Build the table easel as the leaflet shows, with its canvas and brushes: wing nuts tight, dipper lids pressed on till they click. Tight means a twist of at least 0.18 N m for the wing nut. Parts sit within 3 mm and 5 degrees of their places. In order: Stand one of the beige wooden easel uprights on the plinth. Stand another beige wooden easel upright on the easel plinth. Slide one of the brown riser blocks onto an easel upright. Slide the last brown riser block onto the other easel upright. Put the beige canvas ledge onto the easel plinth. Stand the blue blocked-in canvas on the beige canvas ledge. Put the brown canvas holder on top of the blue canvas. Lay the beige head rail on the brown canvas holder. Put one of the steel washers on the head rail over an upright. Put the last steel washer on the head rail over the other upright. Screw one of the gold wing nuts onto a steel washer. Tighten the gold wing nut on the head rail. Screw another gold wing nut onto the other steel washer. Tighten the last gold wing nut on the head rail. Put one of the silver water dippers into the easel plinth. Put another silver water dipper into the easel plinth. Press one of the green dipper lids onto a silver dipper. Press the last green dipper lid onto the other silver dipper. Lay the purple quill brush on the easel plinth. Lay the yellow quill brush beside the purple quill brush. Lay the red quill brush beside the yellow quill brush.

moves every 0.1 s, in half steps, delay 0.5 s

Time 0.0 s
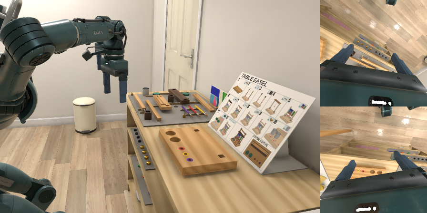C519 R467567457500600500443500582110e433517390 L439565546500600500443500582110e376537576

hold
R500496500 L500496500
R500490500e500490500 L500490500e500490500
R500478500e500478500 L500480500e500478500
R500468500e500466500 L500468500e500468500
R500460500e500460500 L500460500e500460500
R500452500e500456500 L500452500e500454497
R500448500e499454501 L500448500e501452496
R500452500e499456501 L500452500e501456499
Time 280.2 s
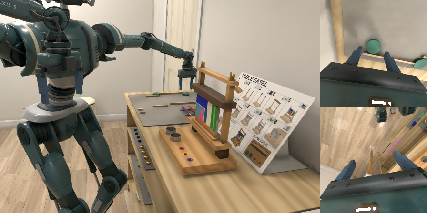C519 R435560427500600500550500587110e364487406 L550613656501600500403501474063e482534631

L500520500
hold
hold
L500500500
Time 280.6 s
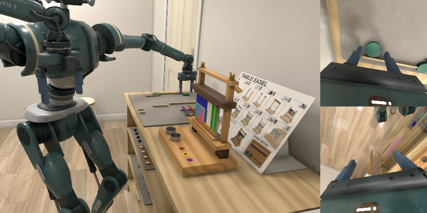C519 R434560427500600500550500587110e364487406 L550620655501600500403501474063e484536630

hold
L500500500500500500460
L500500500500500500460
L500500500500500500460
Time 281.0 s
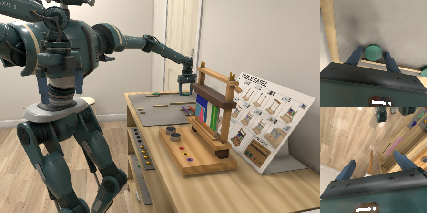C519 R435560427500600500550500587110e364487406 L550621655501600500403501474063e485537629

L500500500500500500460
L500498500500500500490
L500484500500500500490
L500470497500500500490
L503464489500502500500
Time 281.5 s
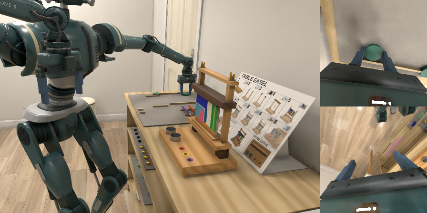C519 R435560427500600500550500587110e364487406 L550621655502600500403502474048e485537629

L506466475500504500500
L514474445500506503500
L521484418499508501500
L523494400500508500500
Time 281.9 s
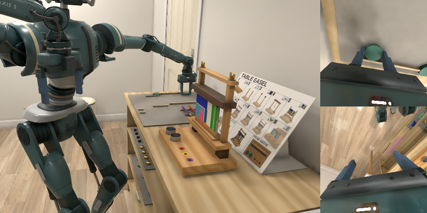C519 R435560427500600500550500587110e364487406 L550618655501600500403501474048e484536630

L519500396500508500500
L506502394500508500500
L492500394500508500500
L482496395499508501500
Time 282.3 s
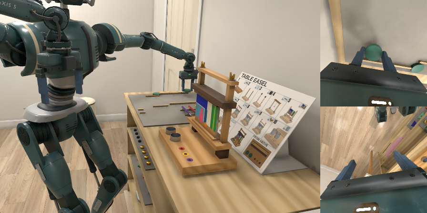C519 R434560427500600500550500587110e364487406 L553613644501600500402501479048e482534631

L475494396499508501500
L467494396499508501500
L461492399499508501500
L458492402499508501500
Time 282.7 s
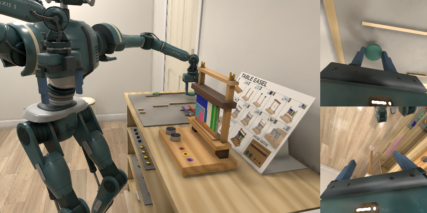C519 R435560427500600500550500587110e364487406 L554612621501600501401501484048e483534631

L457492403500508500500
L455492401500508500500
L454490403499508501500
L452490404499508501500
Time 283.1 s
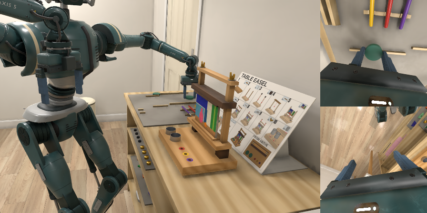C519 R435560427500600500550500587110e364487406 L546611597500600500400500491048e483533631

L452490410500506500500
L458490421500506500500e527508479
L467492440e523504481
L482496464499502501500e513508488
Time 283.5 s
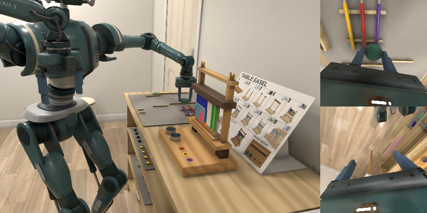C519 R435560427500600500550500587110e364487406 L538609578500600500400500496048e485535629

L492502489499502501500e504504496
hold
L501498501
hold
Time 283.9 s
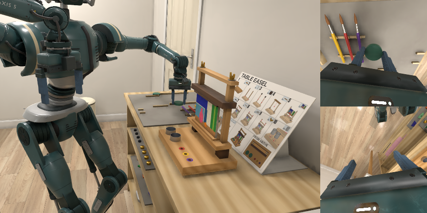C519 R435560427500600500550500587110e364487406 L529607561501600501400501501048e491537625

B502497505
B505491515
B509485526
B513480536
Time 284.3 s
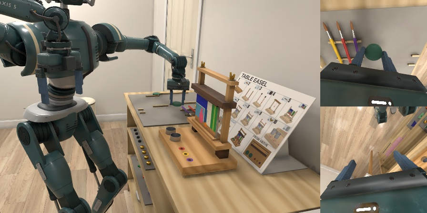C519 R435560427500600500550500587110e364487406 L528607560500600500400500501048e491538624

B516475544
B519471551
B521468557
B522466560
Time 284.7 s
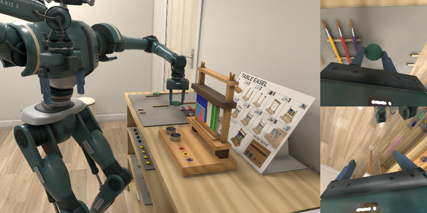C519 R438560425500600500546500589110e369487400 L526607561500600500400500497048e487538624

B522466561
B523466561
B522467559
B520470555
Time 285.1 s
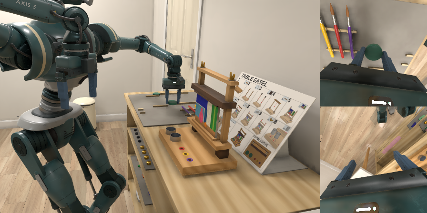C519 R456560416500600500530500595110e389487383 L520607566500600500402500480048e472538621

B517473548
B514477540
B511483531
B508489521
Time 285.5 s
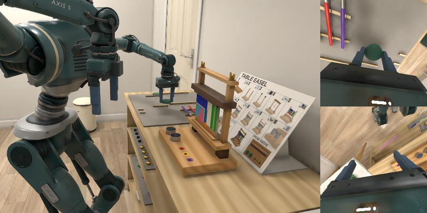C519 R474560411500600500515500599110e416487365 L513607569500600500406500465048e455538615

B504494510
hold
hold
hold
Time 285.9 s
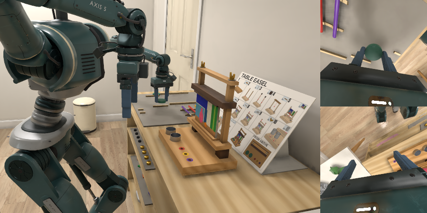C519 R489560409500600500501500600110e437487357 L507607570500600500412500453048e444538609

hold
hold
L502498479500502500500
L505498453500504500500
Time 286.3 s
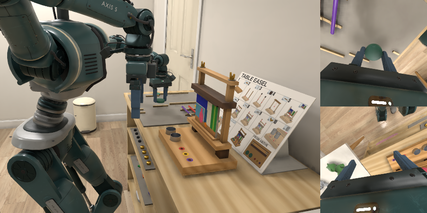C519 R490560409500600500500500600110e440487355 L506607570500600500412500452048e442538608

L509498425500506500500
L510498407500506500500
L512498400500508500500
L511496398500508500500
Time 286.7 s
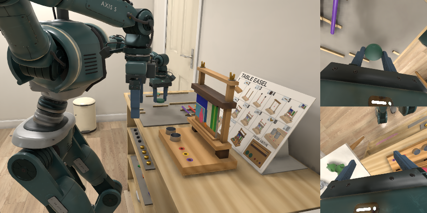C519 R490560409500600500500500600110e440487355 L506607569500600500412500452048e443538608

L508496395499508501500
L506496397500508500500e576520452
L506496397499508499500
L505494395499508499500
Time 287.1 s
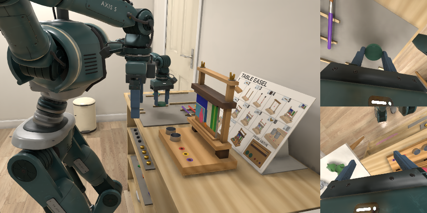C519 R490560409500600500500500600110e440487355 L508606551500600500410500457048e455543604

L509494397499510501500
L515494400499510501500
L520496400500508500500
L525496401499508499500
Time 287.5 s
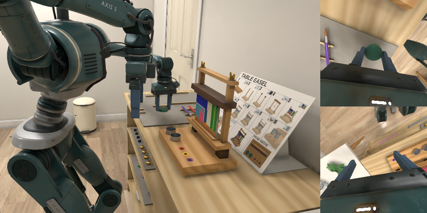C519 R490560409500600500500500600110e440487355 L510605528500600500407500462048e472548593

L524500413499508499500
L523508428499506499500
L515516455500504500500
L506520480500504500500
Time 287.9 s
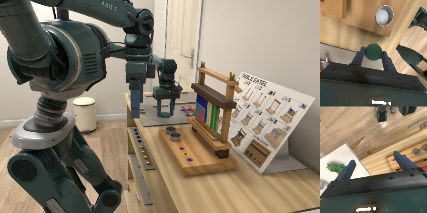C519 R490560409500600500500500600110e440487355 L513604504500600500405499469048e487552577

L500514494
hold
hold
hold
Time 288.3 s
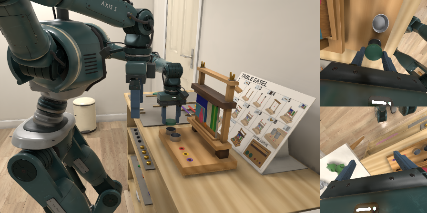C519 R490560409500600500500500600110e440487355 L517605491500600500404500473048e494554563

L501504501
L501508501
L500510500
L500510500
L500510500
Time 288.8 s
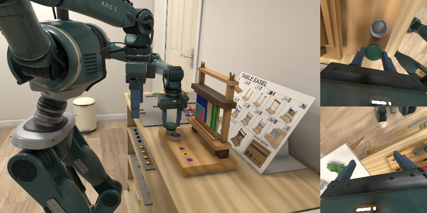C519 R490560409500600500500500600110e440487355 L517607490500600499403500474048e494555562

L500512500
L500512500
L500496500
L500490500
